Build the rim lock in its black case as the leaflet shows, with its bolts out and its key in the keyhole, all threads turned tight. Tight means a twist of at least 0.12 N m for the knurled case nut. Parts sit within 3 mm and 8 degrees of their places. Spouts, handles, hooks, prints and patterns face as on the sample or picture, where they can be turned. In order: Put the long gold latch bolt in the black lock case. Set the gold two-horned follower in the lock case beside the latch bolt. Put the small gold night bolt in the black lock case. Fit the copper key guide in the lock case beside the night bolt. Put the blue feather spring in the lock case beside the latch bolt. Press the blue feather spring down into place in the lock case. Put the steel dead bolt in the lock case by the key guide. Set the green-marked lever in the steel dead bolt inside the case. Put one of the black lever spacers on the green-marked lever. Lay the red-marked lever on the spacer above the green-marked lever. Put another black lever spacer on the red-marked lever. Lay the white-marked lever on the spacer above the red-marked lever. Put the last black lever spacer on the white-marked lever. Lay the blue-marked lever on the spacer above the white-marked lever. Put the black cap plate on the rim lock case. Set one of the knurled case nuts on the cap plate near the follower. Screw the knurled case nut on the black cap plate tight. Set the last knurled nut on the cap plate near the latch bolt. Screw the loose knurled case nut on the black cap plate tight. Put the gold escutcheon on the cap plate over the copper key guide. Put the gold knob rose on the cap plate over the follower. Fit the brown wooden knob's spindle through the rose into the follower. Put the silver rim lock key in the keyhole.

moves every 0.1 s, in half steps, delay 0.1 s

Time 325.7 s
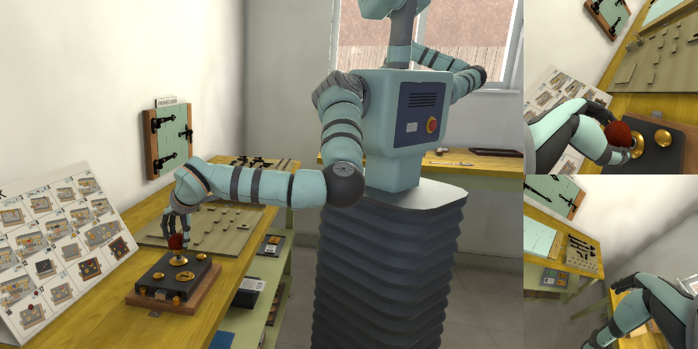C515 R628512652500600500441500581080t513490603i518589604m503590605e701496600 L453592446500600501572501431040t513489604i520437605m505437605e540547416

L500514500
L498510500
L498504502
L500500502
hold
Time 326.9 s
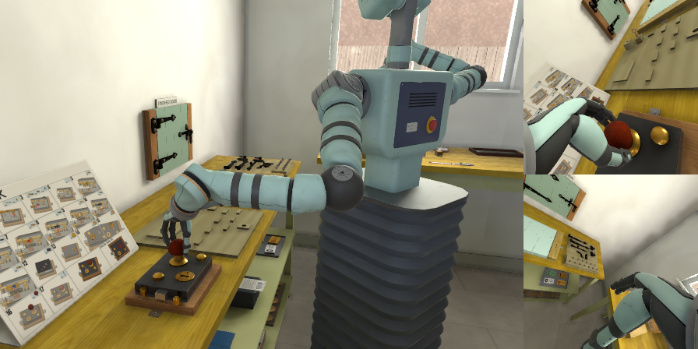C515 R628512652500600500441500581080t513490603i518589604m503590605e701496600 L453595446500600501572501431044t513492604i520435605m505435605e540549417

Lt500504500i500496500m500496500
Lt500502500i500496500m500496500
Lt500499500
Lt500498500m500498500
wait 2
L499484506e500500500
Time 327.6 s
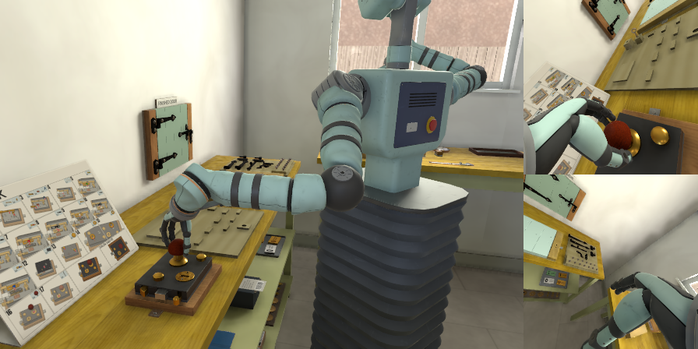C515 R628512652500600500441500581080t513490603i518589604m503590605e701496600 L453595446500600501572501431050t513493604i520430605m505430605e540549417

L502468514500502500500
L504462539500506502500
L503462567502510502500
L503468588501514504500
L503476600501518504500
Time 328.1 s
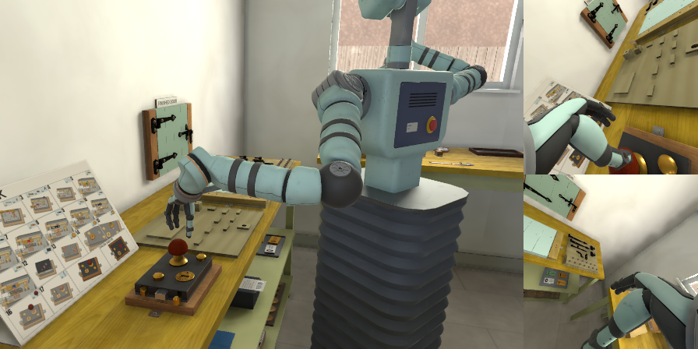C515 R628512652500600500441500581080t513490603i518589604m503590605e701496600 L454588454499600502569502428050t513492604i520430605m505430605e538547416

L503482604503522505500e465516516
L501486604505524507500
L499488603505524507500
L497490603505524507500
L495492603505526507500
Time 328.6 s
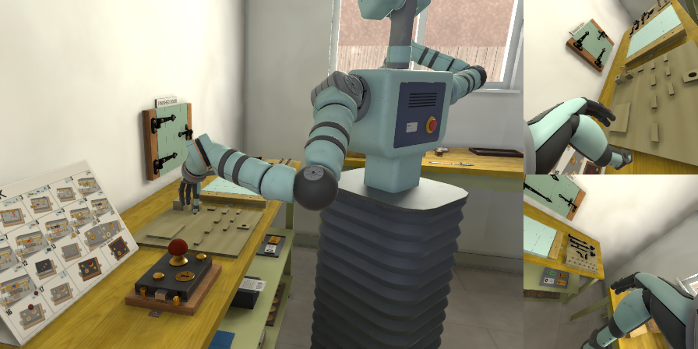C515 R628512652500600499441500581080t513490603i518589604m503590605e701496600 L455584482494600504553507415050t513492604i520430605m505430605e528550421

L495494603505526507500e444522541
L495496603505526505500e443524549
L493496602507528505500e442522553
L491498602507528507500e446520558
L491500602507526505500e447520564
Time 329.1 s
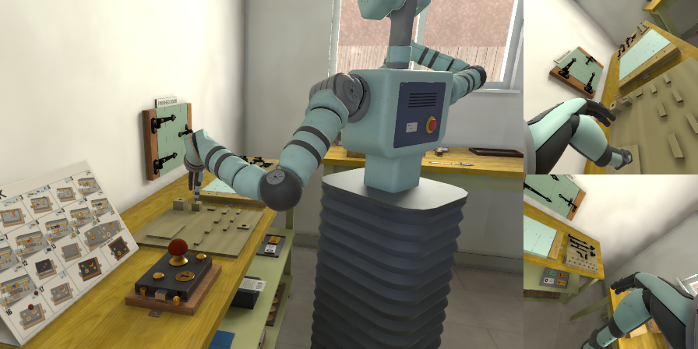C515 R628512652500600499441500581080t513490603i518589604m503590605e701496600 L453583514489599512527514405050t513492604i520430605m505430605e512555433

L489502602507524505500e450520571
L487506601507522505500e453520577
L487508601506520503500e458518582
L486510597506518503500e463518585
L485514589506516503500e474516581
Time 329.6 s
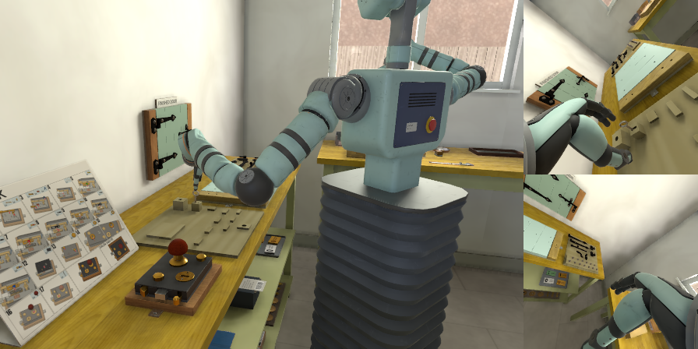C515 R628512653500600499441500581080t513490603i518589604m503590605e701496600 L450585543489598519505520402050t513492604i520430605m505430605e498560453

L487520577504512503500
L492522549504506503500
L496524522
L501514504
L500502498500500500500
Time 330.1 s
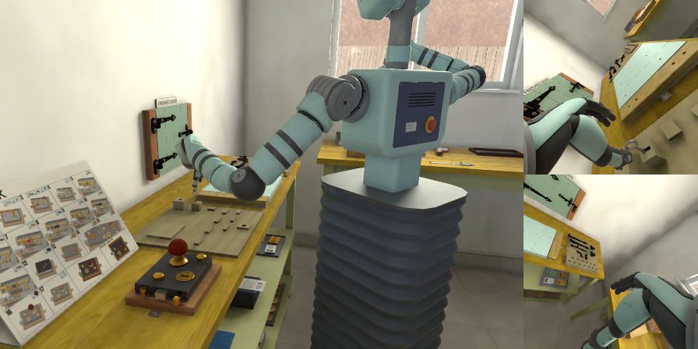C515 R628512653500600499441501581080t513490603i518589604m503590605e701496600 L447591558489597522497522403050t513492604i520430605m505430605e494564469

hold
hold
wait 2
L503496496
hold
L501496496
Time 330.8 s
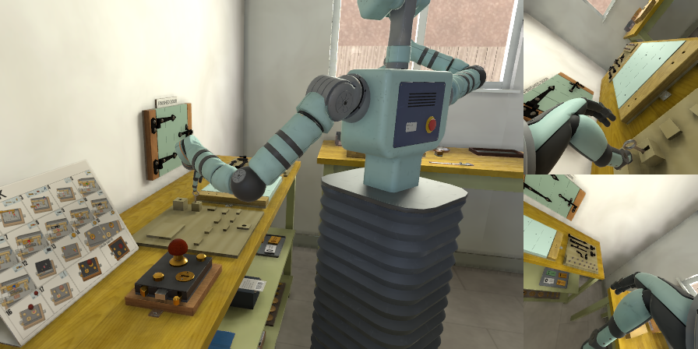C515 R628512653500600499441501581080t513490603i518589604m503590605e701496600 L447591557489597522497522402050t513492604i520430605m505430605e494564469

hold
hold
hold
L500502498500508498500t500494500i500506500m500506500
L498504498501516496500t500488500i500512500m500511500
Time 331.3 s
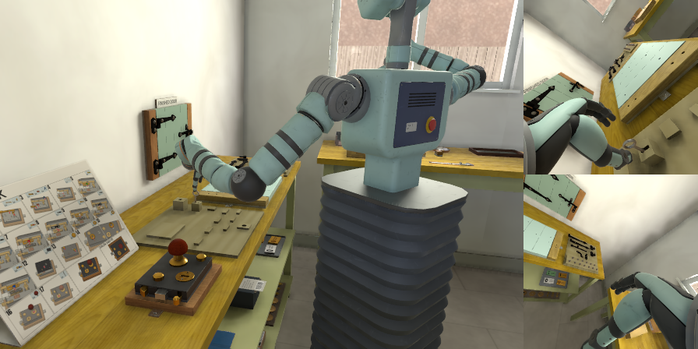C515 R628512653500600499441501581080t513490603i518589604m503590605e701496600 L447591557489597522497522402050t513492604i520430605m505430605e494564469

L496506497499518494500t500488500i500512500m500512500
L496506497499516494500t500498500i499500500m500502500
L496504497499516494500t500495499i499502499m500502499
L496506497499516496500t499500500i500503500m500502500
L498510498500510498500t500496500i500505500m500505500
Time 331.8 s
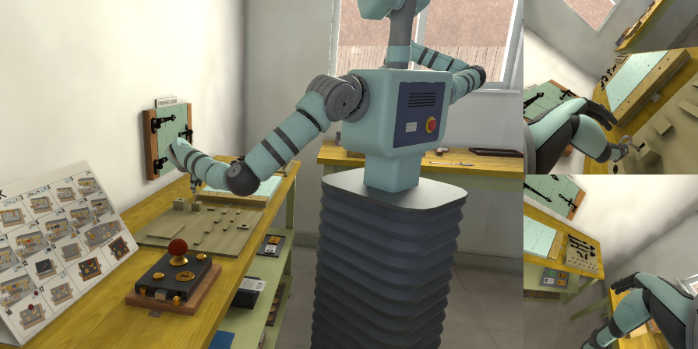C515 R628512653500600499441500581080t513490603i518589604m503590605e701496600 L446594557498597523482522404030t513482604i520439605m505439605e491561473

L502514498t500497500
L502514498t501495500m500502500
L500512498t500499500
L500506498t500498500i500502500m500502500
Lt499500500i500501500m501500500
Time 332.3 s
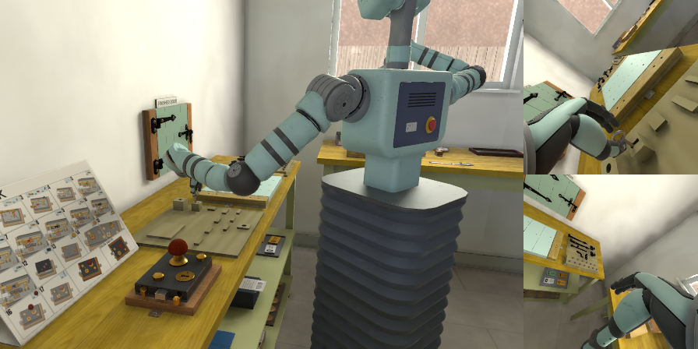C515 R628512653500600499441500581080t513490603i518589604m503590605e701496600 L446598557499597523479522405022t513478604i520443605m505443605e491562475

Li501500500
Li500499500m500499500
Lt500498500i500503500m500503500
Lt500496500i500505500m500505500
L500498498t500495500i500505500m500505500
Lt500496500i500505500m500505500
Lt500496500i500505500m500505500
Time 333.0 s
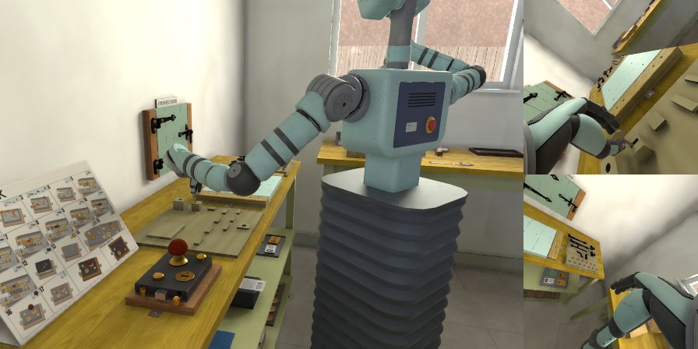C515 R628512653500600499441501581080t513490603i518589604m503590605e701496600 L446598557499597523479522405015t512475604i520448605m506448605e491562475

Lt500496500i500505500m500505500
Lt500496500i500505500m500505500
Lt500496500i500506500m500505500
Lt500496500i500505500m500505500
Lt500496500
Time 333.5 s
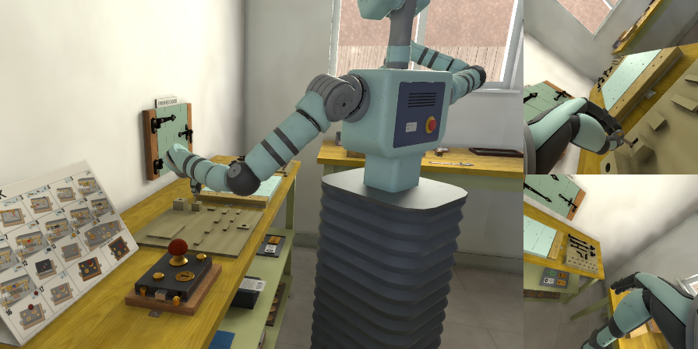C515 R628512653500600499441501581080t513490603i518589604m503590605e701496600 L446598557499597523479522405002t513469604i520454606m506455605e491562475

Lt500495500
Lt500498499i499503499
Lt501495498i499504498m499504498
Lt501492497i498506498m499505497
hold
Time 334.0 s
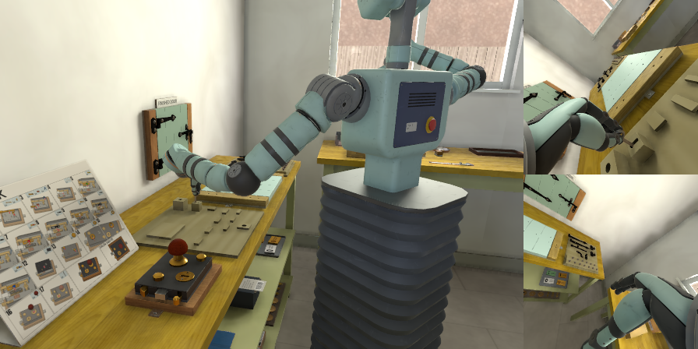C515 R628512653500600499441501581080t513490603i518589604m503590605e701496600 L446598557499597523479522405000t512467605i520458605m506457606e491562475

L502494498i499504499
L502488498
L500478498
L501458496
L504440488
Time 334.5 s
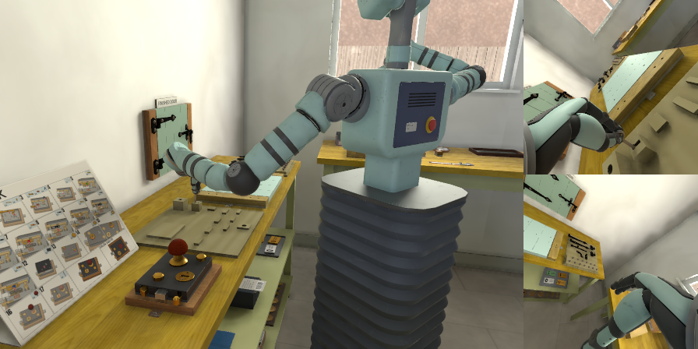C515 R628512653500600499441501581080t513490603i518589604m503590605e701496600 L446596557499597523479522405000t513467604i520459605m505458605e491561475

L516434462500500498500
L528438432499500496500
L535450411499500496500
L537464399499500496500e530484408
L534472394499498496500
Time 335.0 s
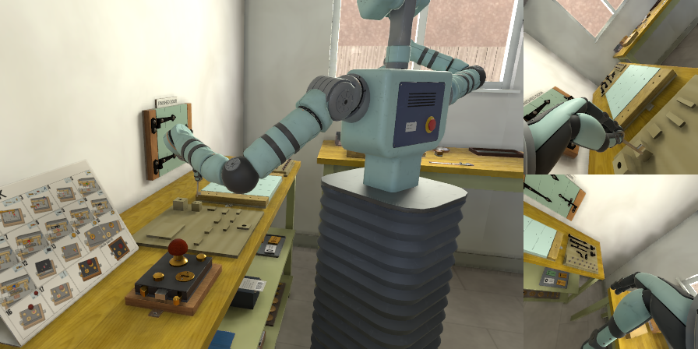C515 R628512653500600499441501581080t513490603i518589604m503590605e701496600 L451581544500598522480522404000t513467604i520459605m505458605e490555459

L530478395497498493500
L526482395497500493500
L522486392497500493500
L521488390497498493500e551478436
L519490390497498493500
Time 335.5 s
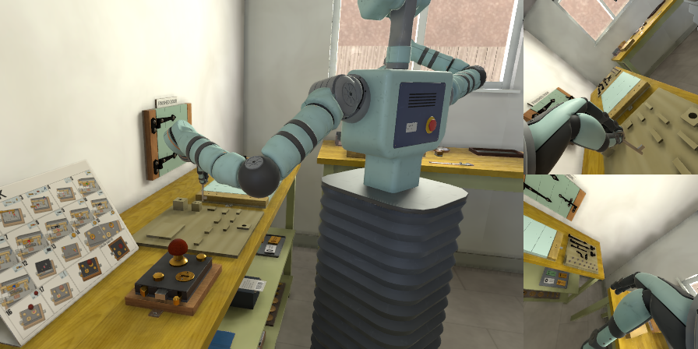C515 R628512652500600499441500581080t513490603i518589604m503590605e701496600 L459576518504598521482521404000t513467604i520459605m505458605e502549435

L515494389497500493500
L511496386497500493500
L507498388497498493500
L502500389497498493500
L499502388497498493500
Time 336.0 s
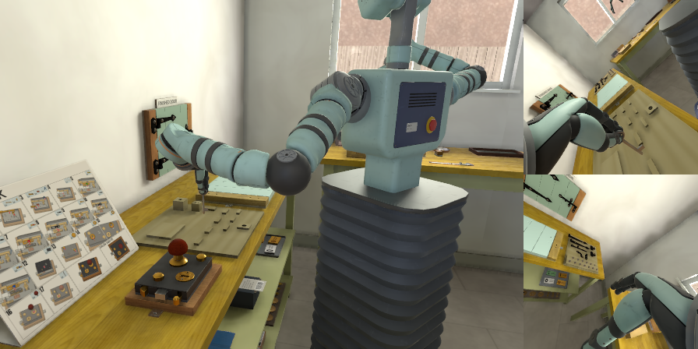C515 R628512652500600499441500581080t513490603i518589604m503590605e701496600 L463574485509598519485520403000t513467604i520459605m505458605e516542421

L497504388497498493500
L492508389497498493500
L486510390497498495500
L482516389497500495500
L479520393497500495500
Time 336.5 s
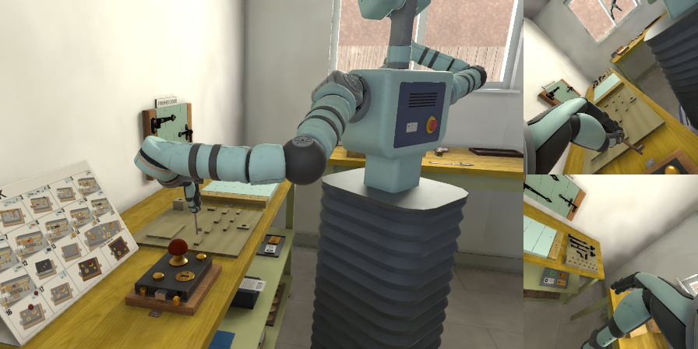C515 R628512652500600499441500581080t513490603i518589604m503590605e701496600 L462576458514597517488519403000t513467604i520459605m505458605e520535416

L477530405496498497500
L477536421496498497500
L484536451
L491530478
L497518491
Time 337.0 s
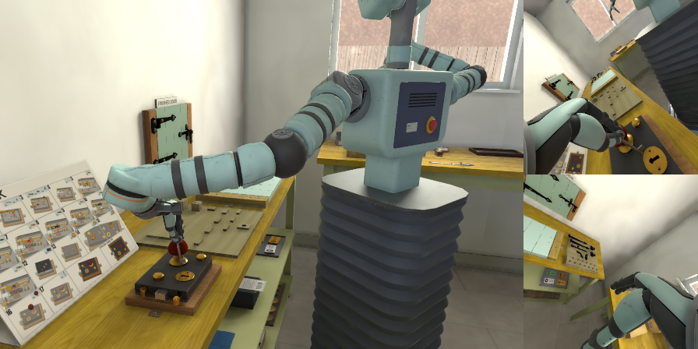C515 R628512652500600500441500581080t513490603i518589604m503590605e701496600 L456584432517597517489519402000t513467604i520459605m505458605e511533420

hold
hold
hold
hold
hold
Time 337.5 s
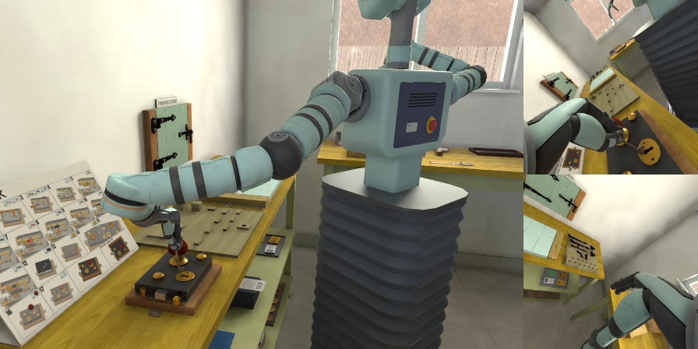C515 R628512652500600500441500581080t513490603i518589604m503590605e701496600 L455587431517597516489518402000t513467604i520459605m505458605e510534421

L500498502
L499498504
hold
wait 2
L502498500500504498500t500492497m500503499
L502500500503506494500
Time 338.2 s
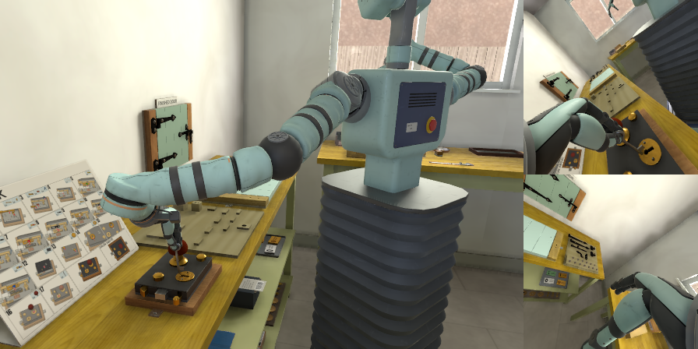C515 R628512652500600500441500581080t513490603i518589604m503590605e701496600 L455587432517597516489518402000t513467604i520459605m505458605e510534421

L500500502503506494500e481508515
L500500502503506494500e485516520
L502504500
L502506500
L502508502
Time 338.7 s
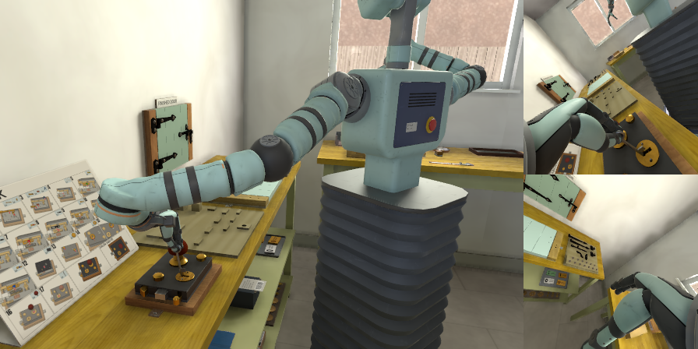C515 R628512652500600500441500581080t513490603i518589604m503590605e701496600 L456588432522596517485521403000t512466604i520459605m506457606e506536425

L504508501m499505498
L504506501
L502504500
L504504501501500506500
L506502499502500511500
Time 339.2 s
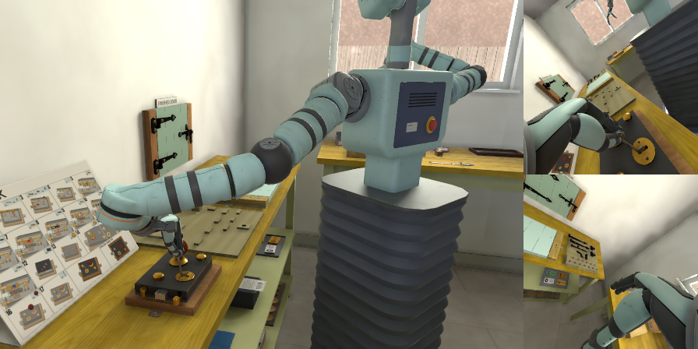C515 R628512652500600500441500581080t513490603i518589604m503590605e701496600 L456591432521596517485521403000t512467604i520459605m506458606e506538425

L506498499
hold
L500498500500500502500
hold
hold
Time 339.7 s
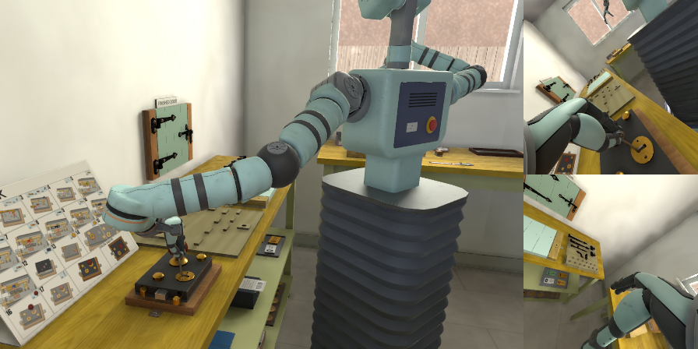C515 R628512652500600500441500581080t513490603i518589604m503590605e701496600 L457592431517597518484521404000t512467604i520459605m506458606e509539424

L506498503503500507500
L510500500504500513500
L509502497502500511500
L506506499501500506500
L502508500
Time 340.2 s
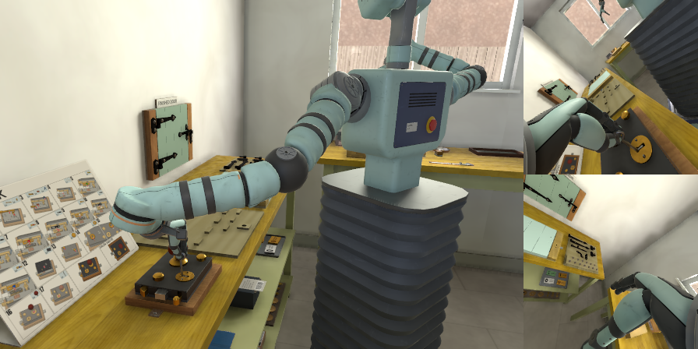C515 R628512652500600500441500581080t513490603i518589604m503590605e701496600 L458593431510597520483522404000t512467604i520459605m506458606e513541422

L500508502
L496504501500500498500
hold
L498498500498500498500
hold
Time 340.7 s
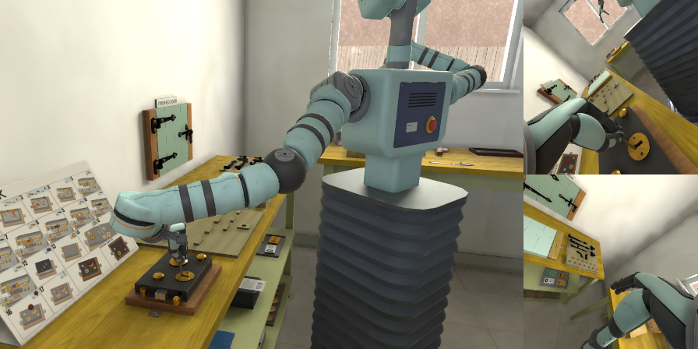C515 R628512652500600499441500581080t513490603i518589604m503590605e701496600 L458594431510597520483522404000t512467604i520459605m506458606e512542423

hold
L498498500t501494498i499502499m499504498
L498498498t500498500i500501500m500501500
L498498498t500501500i500499500m500499500
L498498498t500501500i500498501m500498500
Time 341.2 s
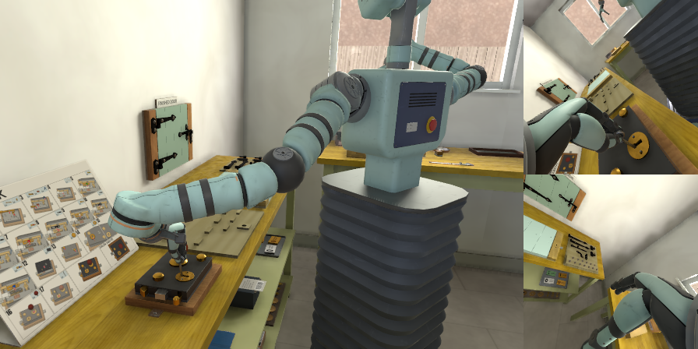C515 R628512652500600500441500581080t513490603i518589604m503590605e701496600 L458594430511597520483521404000t512467604i520459605m505458606e512542423

Lt500502500i500497501m500498500
Lt500502500i501496501m500497500
Lt500506500i501490501m500493500
Lt501511500i501487500m500489499
Lt501509500i500489500
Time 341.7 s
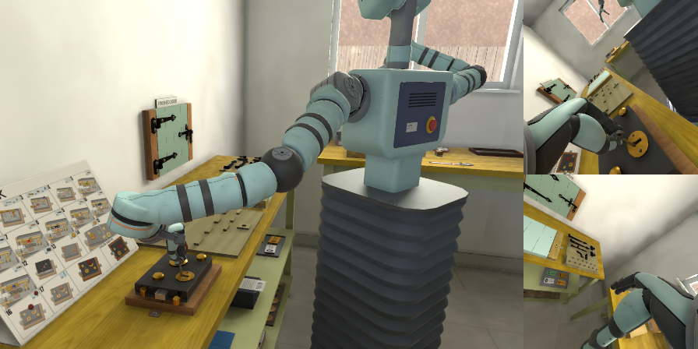C515 R628512652500600500441500581080t513490603i518589604m503590605e701496600 L457594430511597520483521404005t512472604i520456606m506452606e511542424

Lt501504500i499492499
Lt500499500i499496499m500498500
L500492500t500501500i500495499m500497500
L502482500t500507500i500491499m500492500
L502472502500498502500t500513500i500486500m500487500
